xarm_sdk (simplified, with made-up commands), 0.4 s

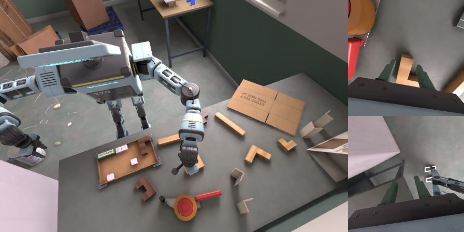R 373 -422 902, 0 -1 -100, -100 0 0, 44. L 635 362 852, 1 0 -100, -98 -22 -1, 55. Base. Camera 880 288 1731, -56 6 -82, 21 98 -6
right.set_servo_cartesian([372.6, -421.9, 902.0, -180.0, -0.3, -90.1])
right.set_gripper_position(342)
left.set_servo_cartesian([634.6, 361.9, 852.3, -179.6, -0.2, -77.4])
left.set_gripper_position(424)
base.move(0.0, 0.0, 0.0)

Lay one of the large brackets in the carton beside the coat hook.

right.set_servo_cartesian([372.5, -421.8, 902.1, -179.9, -0.3, -90.1])
left.set_servo_cartesian([633.6, 362.7, 833.4, -179.6, -0.2, -77.4])
left.set_gripper_position(354)
base.move(-0.1, 0.2, 0.0)
